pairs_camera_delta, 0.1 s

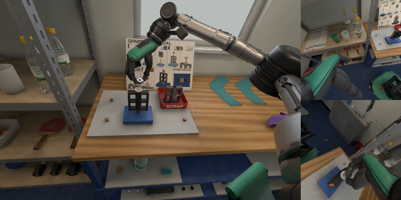R -41 -79 463, -7 78 62, -91 21 -36, 20, tips 14 27 124, 24 63 126, 6 61 125, -10 43 56, -22 42 51. L -468 8 67, 34 81 47, 35 36 -87, 96, tips 15 12 123, 21 -106 124, 4 -106 125, -13 -107 122, -28 -104 102. Base. Head -28 32. Camera 1289, 7 -78 -63

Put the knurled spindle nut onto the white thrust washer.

R: position x=+0 y=+0 z=+0 grip=-15 thumb thumb_x=+1 thumb_y=+14 thumb_z=-4 index index_x=-2 index_y=-8 index_z=-2 middle middle_x=+0 middle_y=-5 middle_z=-2 ring ring_x=+0 ring_y=+0 ring_z=+0 little little_x=+0 little_y=+0 little_z=+0 | L: position x=+0 y=+0 z=+0 | base forward=+0 left=+0 turn_left=+0.0
